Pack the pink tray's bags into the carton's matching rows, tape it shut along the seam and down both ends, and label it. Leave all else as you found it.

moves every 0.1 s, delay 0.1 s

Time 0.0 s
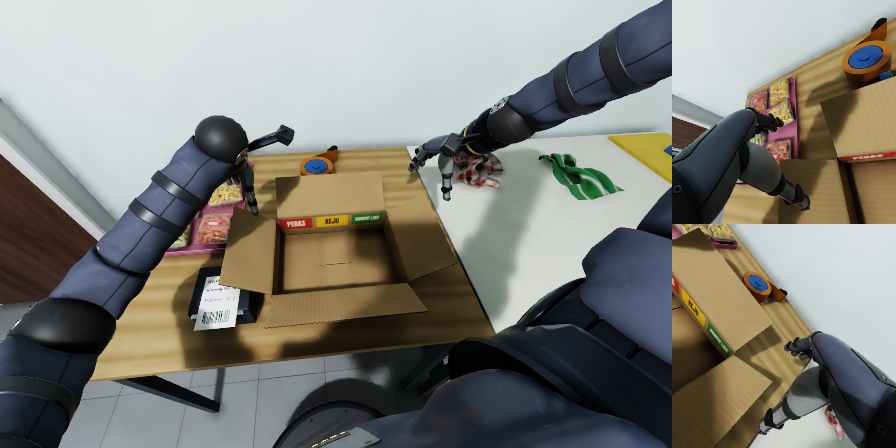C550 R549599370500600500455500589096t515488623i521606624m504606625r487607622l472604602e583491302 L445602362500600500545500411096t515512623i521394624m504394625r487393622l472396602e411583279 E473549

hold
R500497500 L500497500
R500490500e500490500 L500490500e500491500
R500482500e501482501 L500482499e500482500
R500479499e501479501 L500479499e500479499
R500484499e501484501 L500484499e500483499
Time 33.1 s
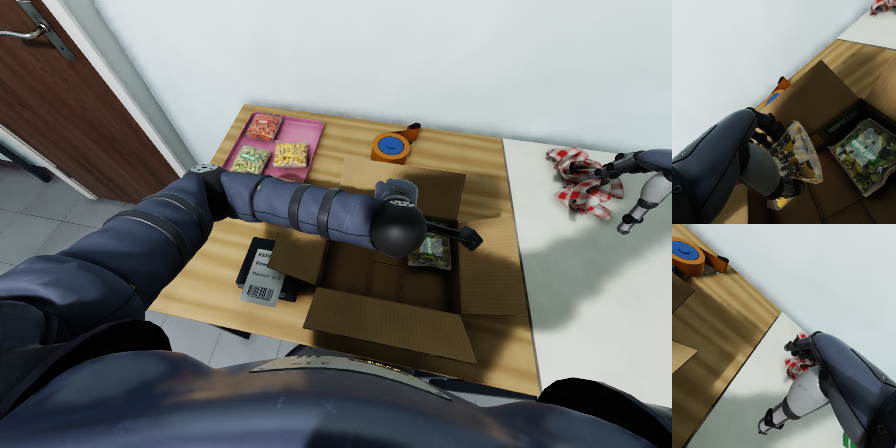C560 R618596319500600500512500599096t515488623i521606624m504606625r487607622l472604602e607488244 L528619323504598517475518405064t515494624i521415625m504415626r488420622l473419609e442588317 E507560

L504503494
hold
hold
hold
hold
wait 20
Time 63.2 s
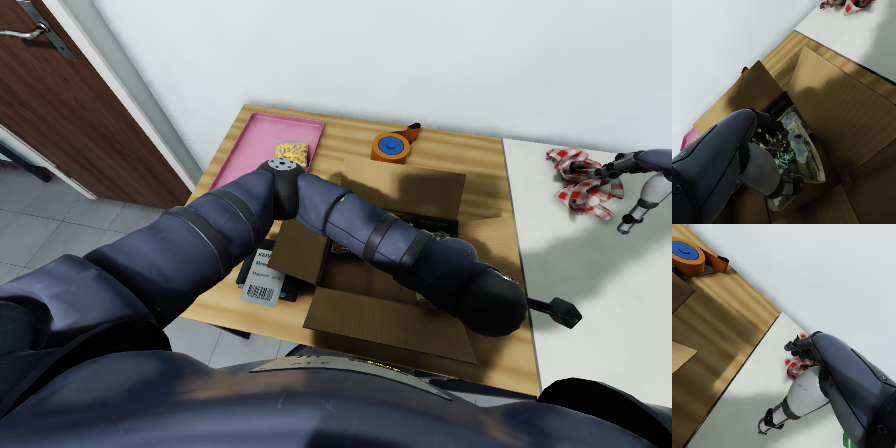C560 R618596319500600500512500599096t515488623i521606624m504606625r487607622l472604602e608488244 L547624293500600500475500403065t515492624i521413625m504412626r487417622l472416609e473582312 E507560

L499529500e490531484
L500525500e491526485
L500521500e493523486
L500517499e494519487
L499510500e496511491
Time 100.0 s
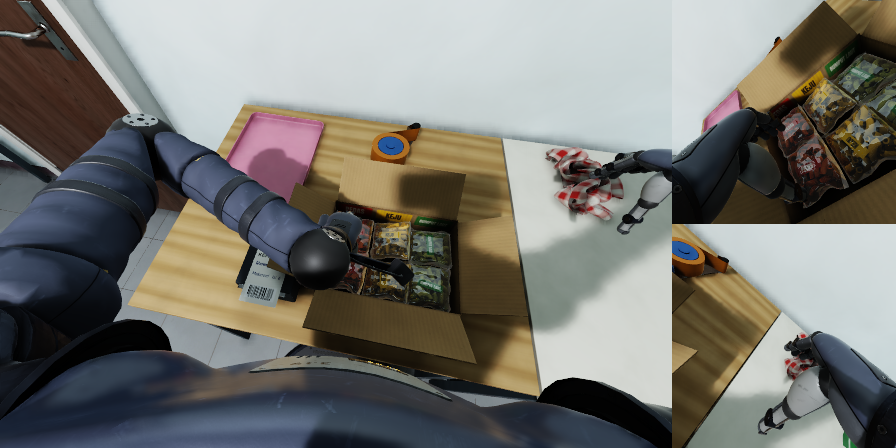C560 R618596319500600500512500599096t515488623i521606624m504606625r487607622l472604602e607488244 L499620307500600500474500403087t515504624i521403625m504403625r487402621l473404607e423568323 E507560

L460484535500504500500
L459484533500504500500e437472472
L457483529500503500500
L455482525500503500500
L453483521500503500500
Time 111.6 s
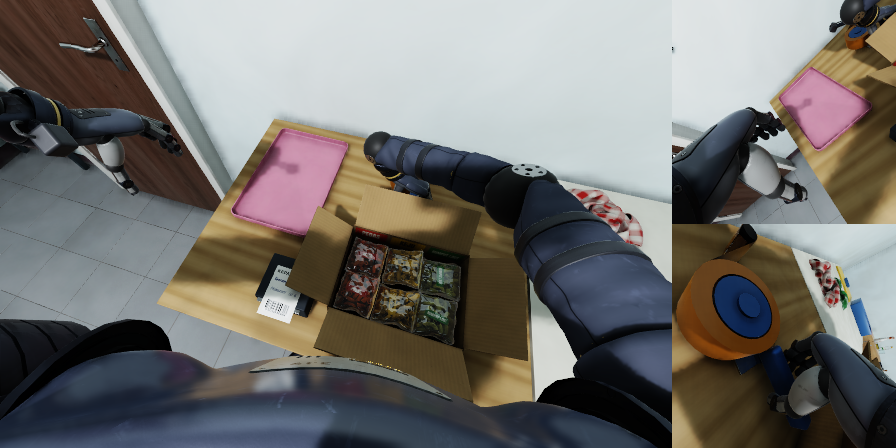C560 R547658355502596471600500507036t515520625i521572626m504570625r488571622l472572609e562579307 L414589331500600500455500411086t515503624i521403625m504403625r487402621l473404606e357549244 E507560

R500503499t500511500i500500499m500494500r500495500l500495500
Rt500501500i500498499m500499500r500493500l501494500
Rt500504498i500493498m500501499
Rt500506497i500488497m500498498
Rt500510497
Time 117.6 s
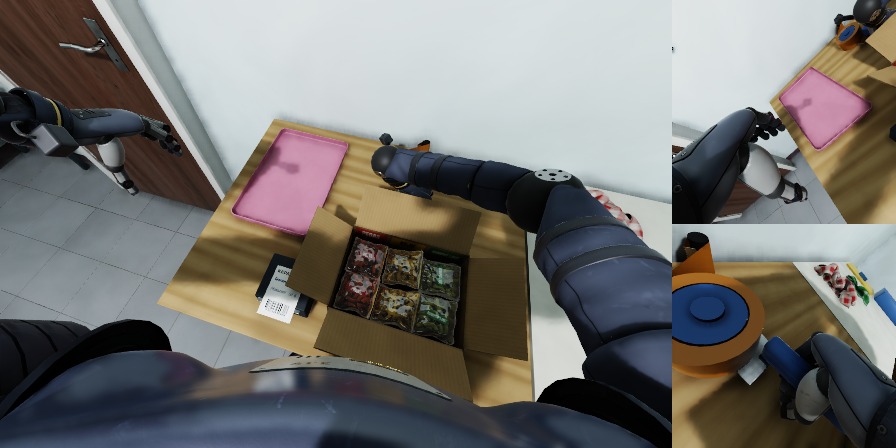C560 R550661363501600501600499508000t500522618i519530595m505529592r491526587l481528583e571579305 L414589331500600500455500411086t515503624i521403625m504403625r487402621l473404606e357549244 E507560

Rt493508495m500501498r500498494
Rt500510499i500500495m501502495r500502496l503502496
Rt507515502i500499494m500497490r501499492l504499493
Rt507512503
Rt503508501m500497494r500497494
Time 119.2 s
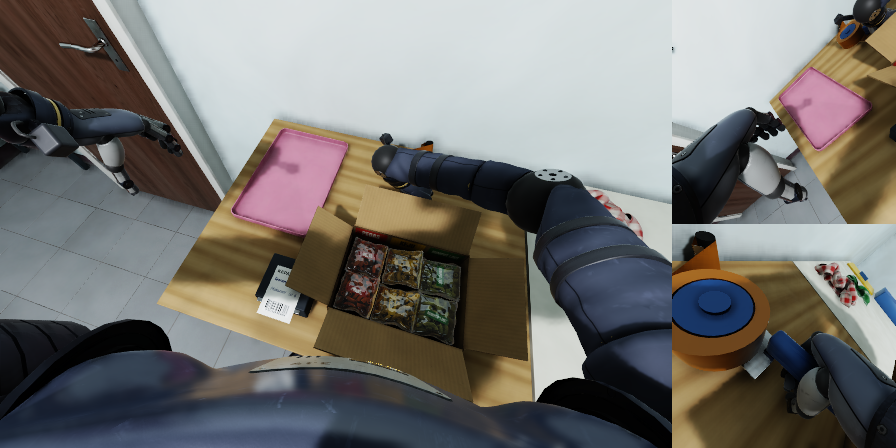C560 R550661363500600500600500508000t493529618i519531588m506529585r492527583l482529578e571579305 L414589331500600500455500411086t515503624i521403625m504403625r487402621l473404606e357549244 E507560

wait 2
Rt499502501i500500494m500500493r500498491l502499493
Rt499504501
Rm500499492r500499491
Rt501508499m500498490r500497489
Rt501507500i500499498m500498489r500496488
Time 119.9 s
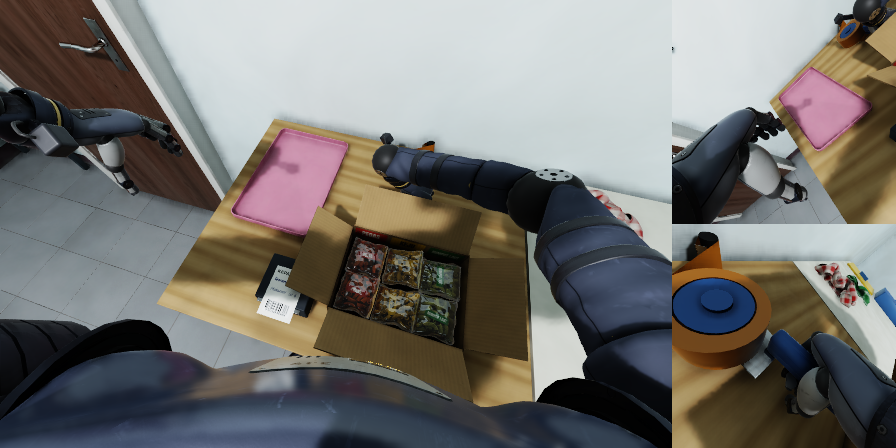C560 R551661363500600499600500508000t491526620i519532585m506530583r492527581l481529577e571579305 L414589331500600500455500411086t515503624i521403625m504403625r487402621l473404606e357549244 E507560

Rt501506500
hold
hold
hold
R499490501501502500500
R498482503501504500500
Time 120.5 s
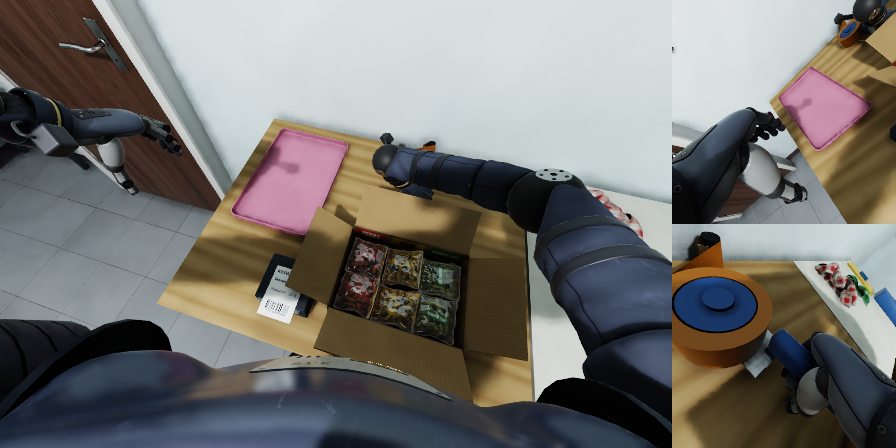C560 R550661363500600499600500508000t492525621i519532585m506530582r492527580l481529576e571579305 L414589331500600500455500411086t515503624i521403625m504403625r487402621l473404606e357549244 E507560

R497477506501509500500
R496477507501513500500
R495479508501515500500e483492508
R496481508501516500500e481492508
R496474507501515499500e485488507
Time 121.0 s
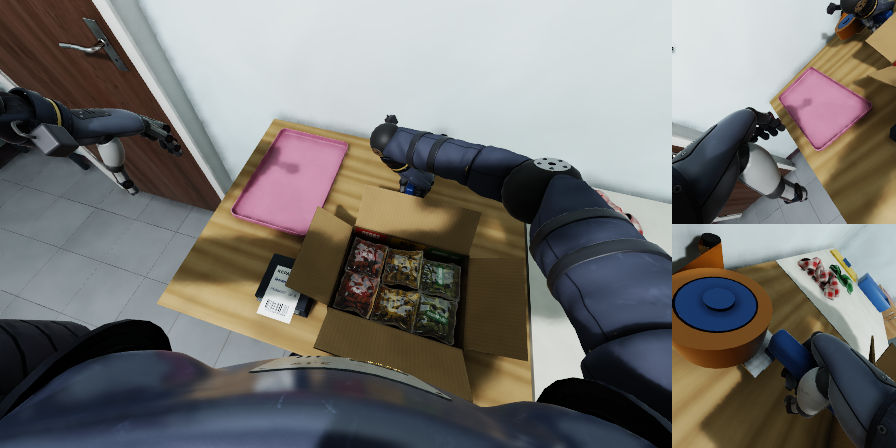C560 R549651366500600499599500490000t492525621i519532585m506530582r492527580l481529576e567575308 L414589331500600500455500411086t515503624i521403625m504403625r487402621l473404606e357549244 E507560

R497464506502512499500
R498458504
R500460501502502500500
R500468500
R500478500
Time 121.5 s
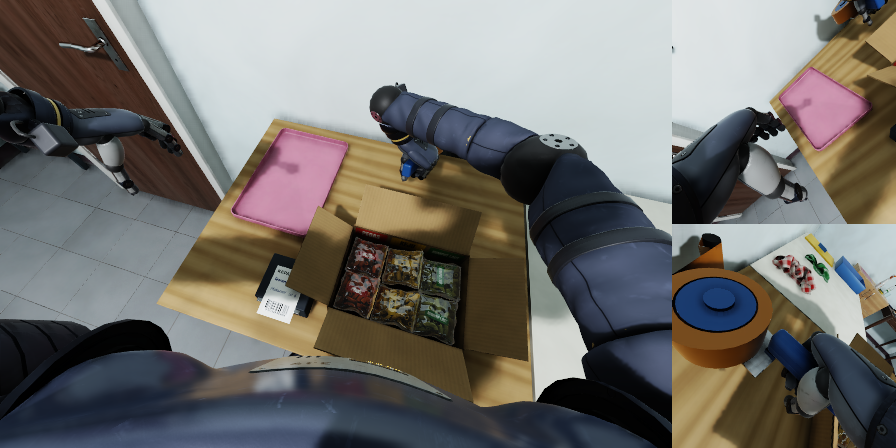C560 R547634368499600500596500473000t492525621i519532585m506530582r492527580l481529576e565567310 L414589331500600500455500411086t515503624i521403625m504403625r487402621l473404606e357549244 E507560

R500488500
hold
hold
R500498500501500499500
hold
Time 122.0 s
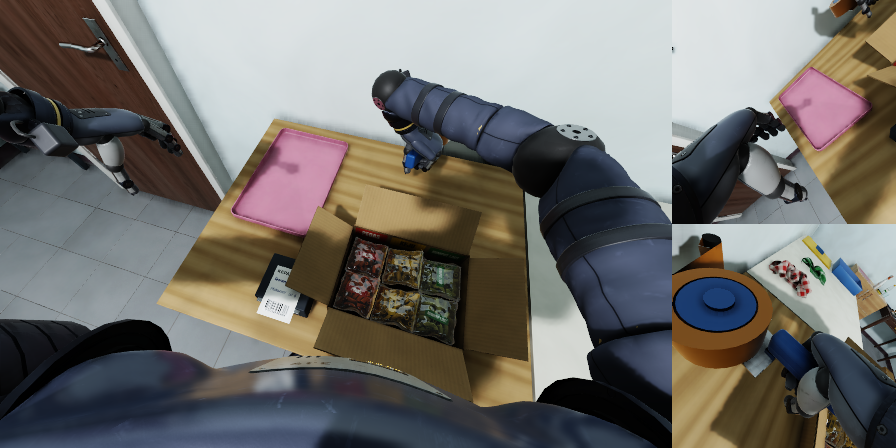C560 R547628368499600499596501473000t492525621i519532585m506530582r492527580l481529576e567564311 L414589331500600500455500411086t515503624i521403625m504403625r487402621l473404606e357549244 E507560

R500498500502500499500
hold
hold
hold
R500494499e500492501 L500495499e500495500
R500487499e500485501 L500488499e500488500
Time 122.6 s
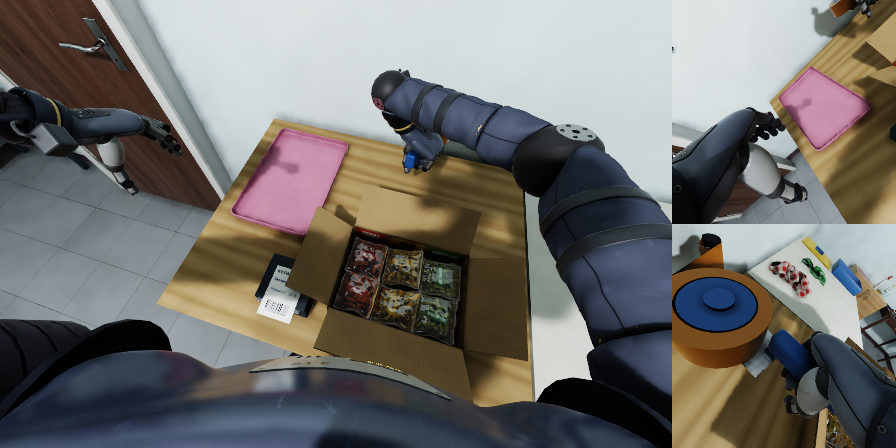C560 R547628368500600500596500473000t492525621i519532585m506530582r492527580l481529576e567564311 L414589331500600500455500411086t515503624i521403625m504403625r487402621l473404606e357549244 E507560

R499478500e500478501 L500480499e500479500
R500473499e501477501 L500475499e500478501
R500470500e502475500 L500472499e500477501
R500472500e501475500 L500473499e500477501
R500474500e500476500 L500476499e500476500
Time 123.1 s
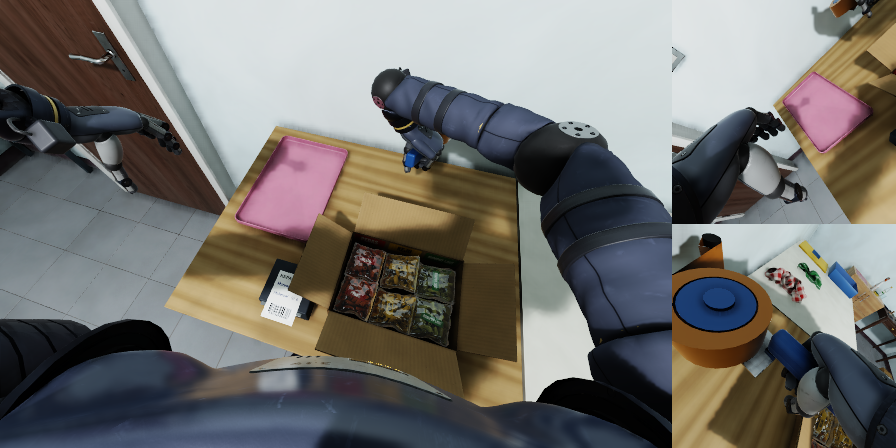C560 R547627368500600500596500473000t492525621i519532585m506529582r492527580l481529576e567563311 L414588331500600500455500411086t515503624i521403625m504403625r487402621l473404606e357549244 E507560

R500475499e501476500 L500476500e500476500
R500478499e500477500 L500479500e500477500
R500485500e499482500 L500486499e500479499
hold
hold
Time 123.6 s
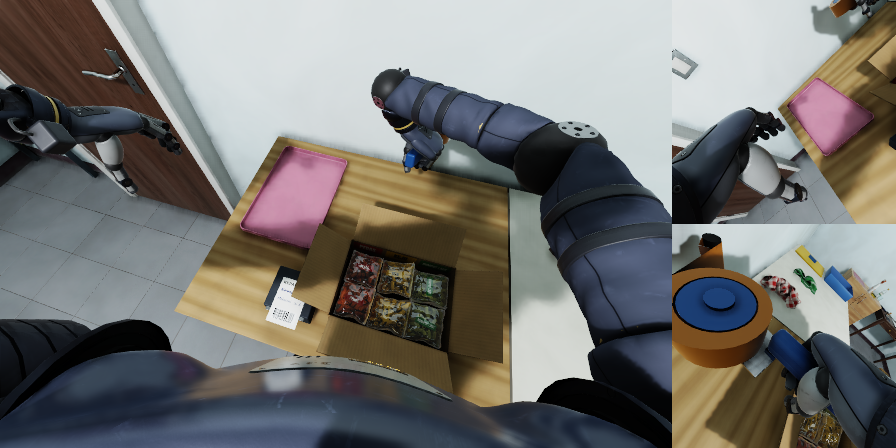C560 R547628369500600500596500473000t492525621i519532585m506529582r492527580l481529576e567564311 L414589331500600500455500411086t515503624i521403625m504403625r487402621l473404606e357549244 E507560

R500498500
hold
hold
B500500499
B500500493
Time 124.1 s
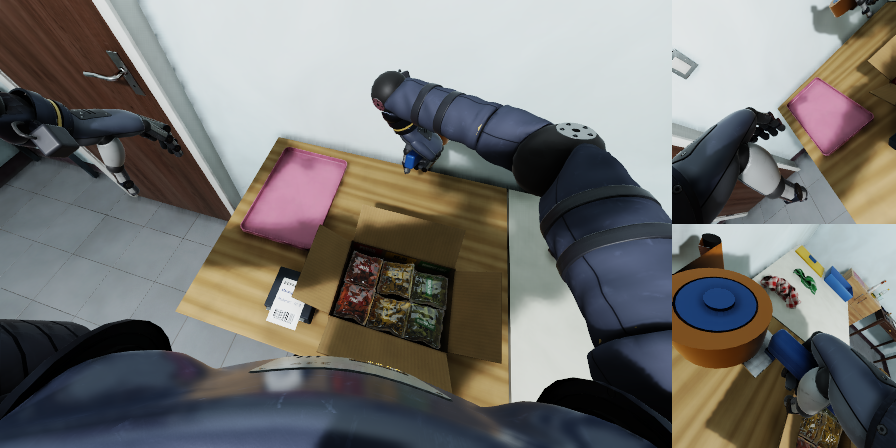C560 R547629368500600500596500473000t492525621i519532585m506529582r492527580l481529576e567564311 L414589331500600500455500411086t515503624i521403625m504403625r487402621l473404606e357549244 E507560

B500500482
B500500468
R502499499 L502499500 B500500456
R503499499 B500500446
L502499500 B500500438
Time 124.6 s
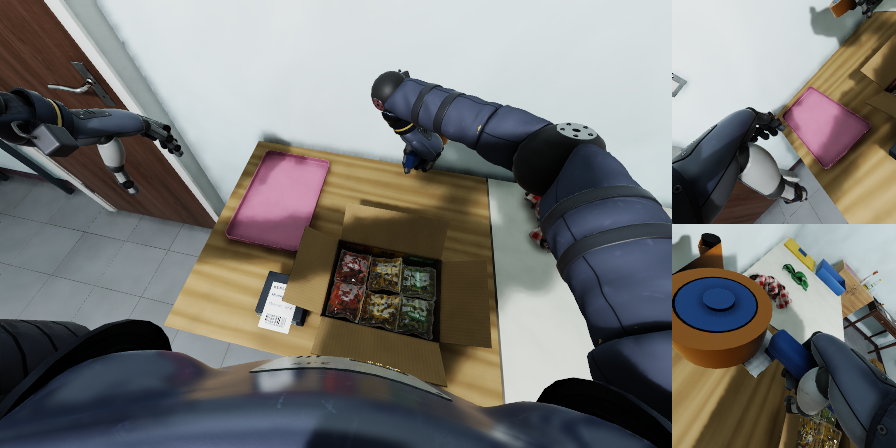C560 R548629368500600500596500473000t492525621i519532585m506529582r492526580l481529576e565564312 L414589331500600500455500411086t515503624i521403625m504403625r487402621l473404606e357549241 E507560

L501499500 B501500431
R501498499 B501500426
B501500422
L501499499 B500500421
B501500422
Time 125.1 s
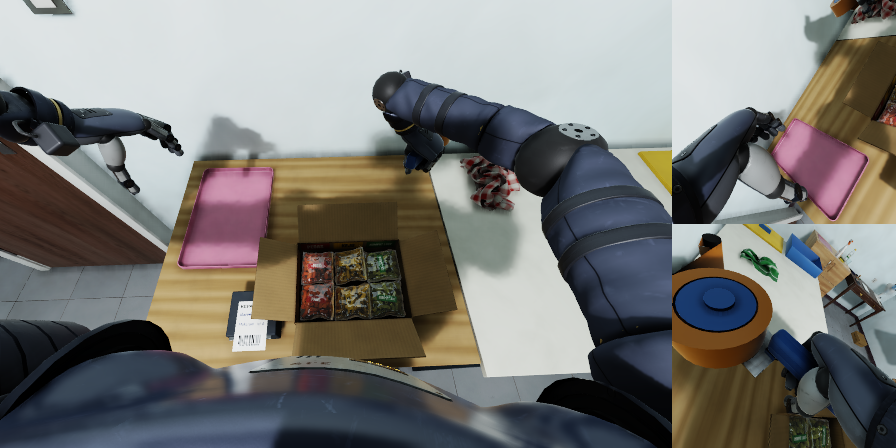C560 R548629368500600500596500473000t492525621i519532585m506529582r492526580l481529576e565564312 L414589331500600500455500411086t515503624i521403625m504403625r487402621l473404606e356549240 E507560

L501499498 B501500425
B501500429
B501500436
B501500445
R498497500 B501500455
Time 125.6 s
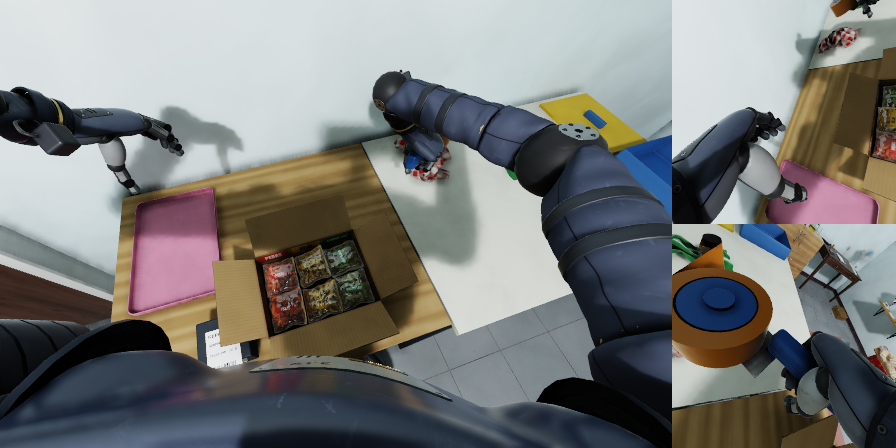C560 R548629368500600500596500473000t492525621i519532585m506529582r492526580l481529576e565564312 L414589331500600500455500411086t515503624i521403625m504403625r487402621l473404606e356549242 E507560

B500500466
L498500498 B500500478
R498498499 B500500490
L497500498 B494500499
R498498500 B480500501
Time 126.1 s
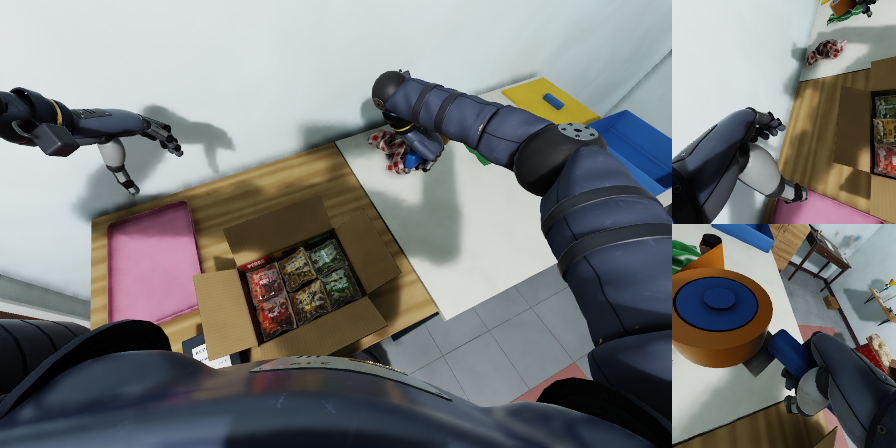C560 R547629368499600500596500473000t492525621i519532585m506529582r492526580l481529576e567564311 L414589331500600500455500411086t515503624i521403625m504403625r487402621l473404606e357549244 E507560

B465500502
B452500505
B444499506
B441499506
B444499504
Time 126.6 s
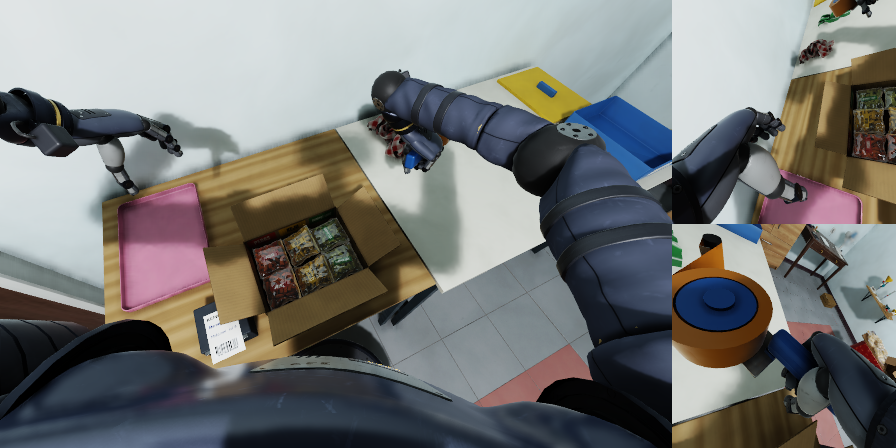C560 R547628368500600500596500473000t492525621i519532585m506529582r492526580l481529576e567564314 L414589331500600500455500411086t515503624i521403625m504403625r487402621l473404606e357549248 E507560

B451499502
R501502505 B462499502
B477499501
B491499502
B499499507
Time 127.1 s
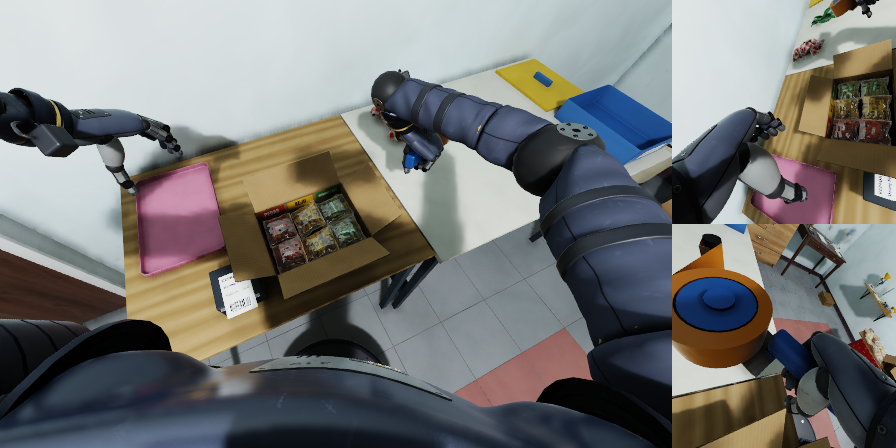C560 R547628369500600500596500473000t492525621i519532585m506529582r492526580l481529576e567564312 L414589331500600500455500411086t515503624i521403625m504403625r487402621l473404606e357549246 E507560

L500501504 B501499518
B501499531
R498497498 L498499497 B500499544
R497496497 B500499555
R497496498 B500499565
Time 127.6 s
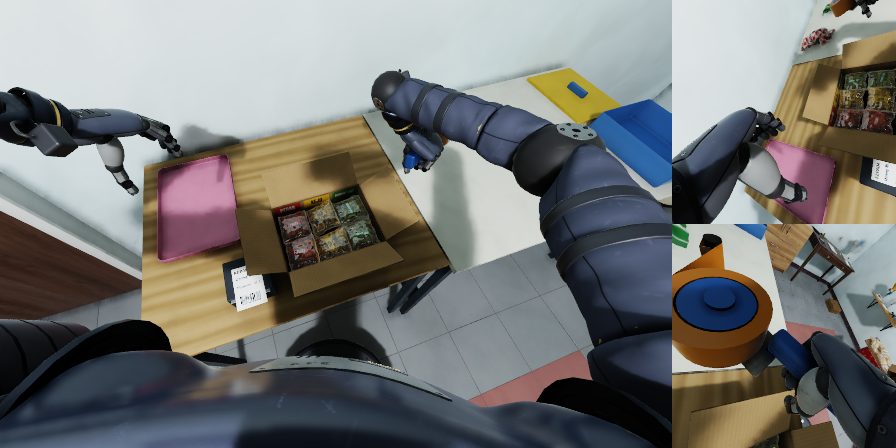C561 R547629368499600500596500473000t492525621i519532585m506529582r492526580l481529576e568564309 L413589331500600500455500411086t515503624i521403625m504403625r487402621l473404606e357549247 E507560

R498498500 L499500499 B500499571
B500499575
L500500499 B500499577
R500498499 B500499578
B500499576
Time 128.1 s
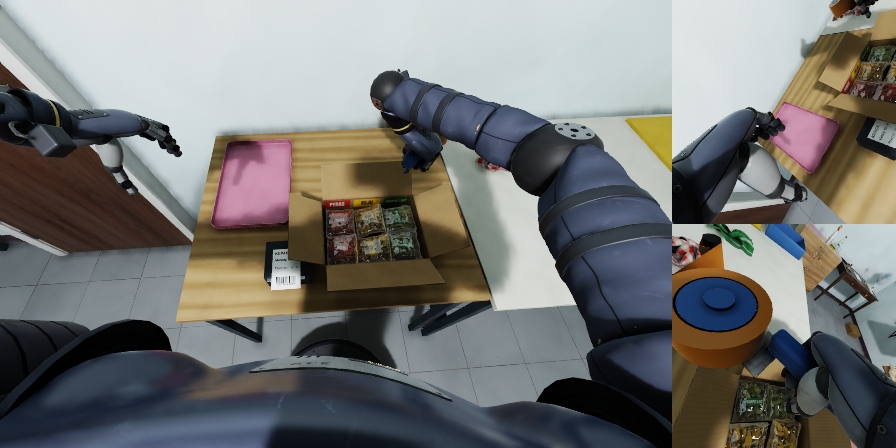C561 R547629368500600500596500473000t492525621i519532585m506529582r492526580l481529576e569564308 L413589330500600500455500411086t515503624i521403625m504403625r487402621l473404606e357549247 E507560

B500499572
B500499565
B500499556
B500499545
R502498499 B500499534
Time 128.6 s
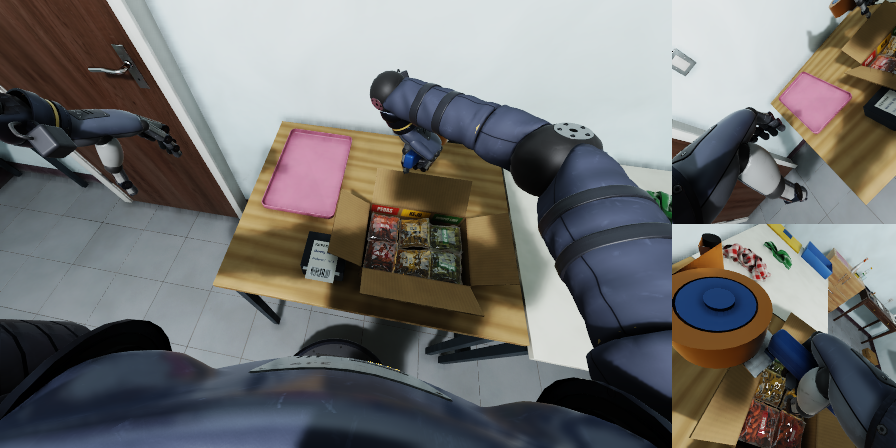C560 R547629369500600500596500473000t492525621i519532585m506529582r492526580l481529576e568564310 L413589331500600500455500411086t515503624i521403625m504403625r487402621l473404606e358549246 E507560

L502499500 B500499522
hold
R502499500
hold
hold
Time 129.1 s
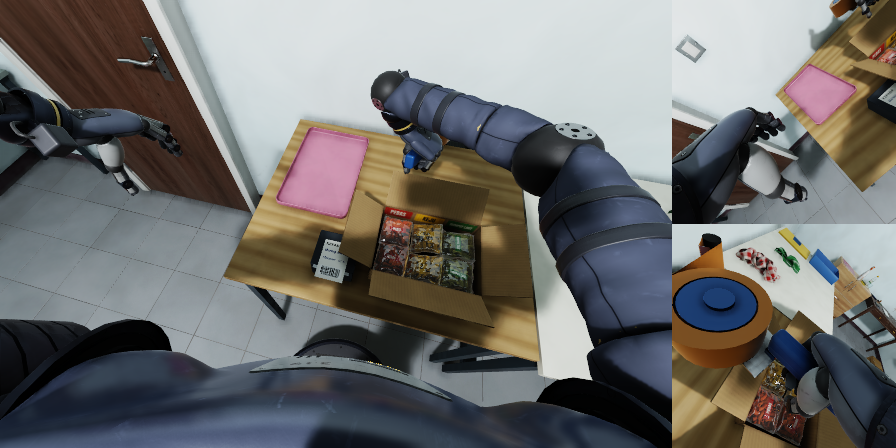C560 R547629368500600500596500473000t492525621i519532585m506529582r492526580l481529576e566564311 L414589331500600500455500411086t515503624i521403625m504403625r487402621l473404606e357549244 E507560

hold
hold
R502496498500497501500 Lt500504500i500496500m500496500r500496500l499495498 B500500500
R505493497498494504500 Lt500509499i500492499m500491500r500494500l499493496
R509490496496490507500 Li500493499r500494500l499493496
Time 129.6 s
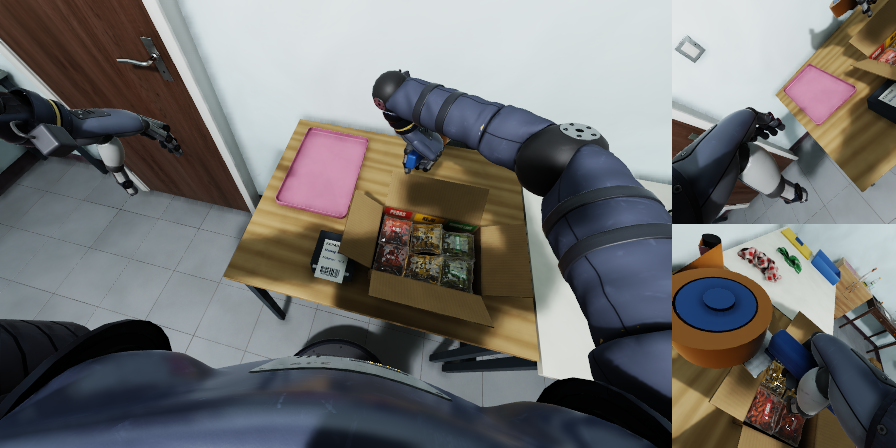C560 R548628368498600498597501476000t492525621i519532585m506529582r492526580l481529576e568564311 L414589331500600500455500411091t515506624i521400625m504400625r487399621l472401605e357549244 E507560

R511489495495487508500 Lr500495500
R512488494494486509500 Ll500498499
R511487494493485510500
R511487494493485510500
R511487495494485510500t500507499
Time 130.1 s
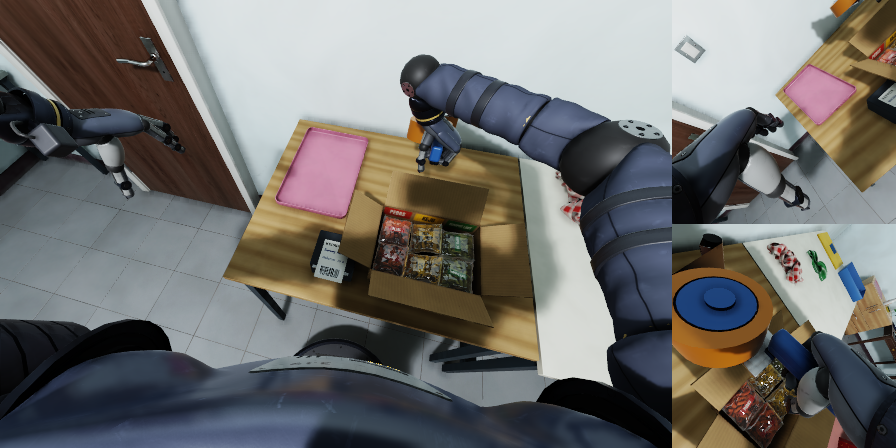C560 R553623365483597483599517499000t492525621i519532585m506529582r492526580l481529576e580560308 L414589331500600500455500411096t515512623i521395624m504394625r487393621l472395602e357549244 E507560

R511487495494485510500t500506500
R511488494494485510500t500505500
R511488494493485510500t500504500
R511488495494485510500
R511488495495485510500t500505500
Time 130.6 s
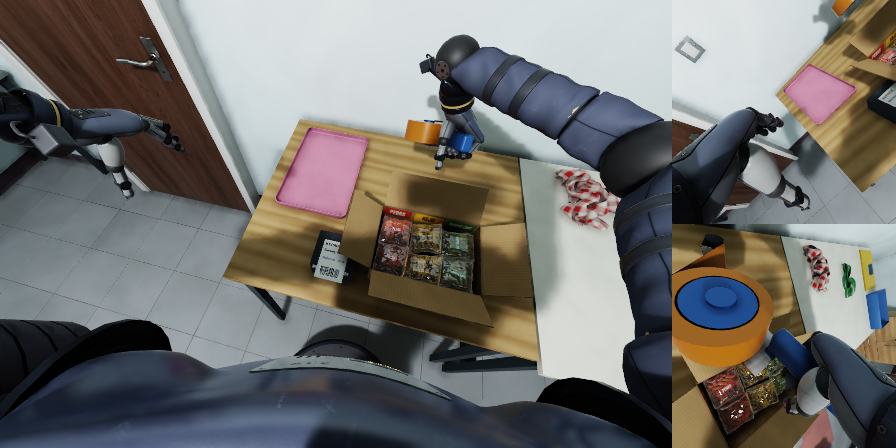C560 R558617361473589463591536521000t492524621i519532585m506529582r492526580l481529576e589557304 L414589331500600500455500411096t515512623i521395624m504394625r487393621l472396602e357549244 E507560

R511489494495485510500
R511491493496484510500e513495494
R512492493498483510500e515495493
R512493493499483510500e516496491
R512495492500483510500
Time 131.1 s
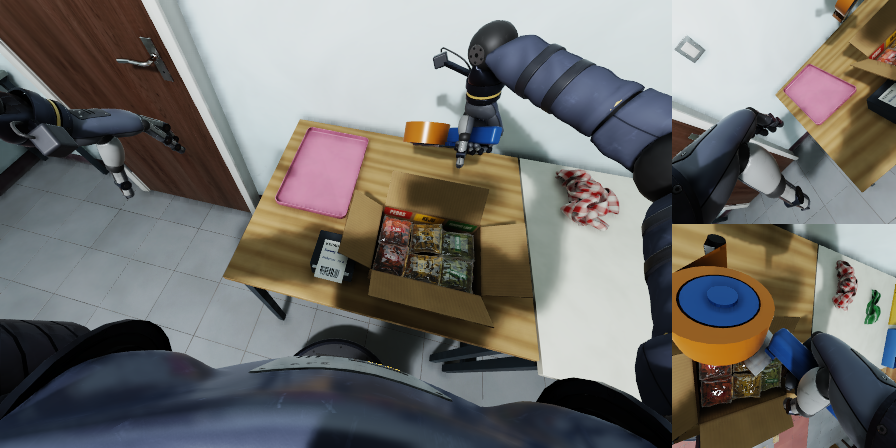C560 R564612357471580447573554542000t491522622i519532585m506529582r492526579l481529576e596555300 L414589331500600500455500411096t515512623i521395624m504394625r487393621l472396602e357548244 E507560

R512495492501483510500
R513496491501483510500t500505500
R512495492501483511500
R512495492500483511500t500504500
R512495492501483510500
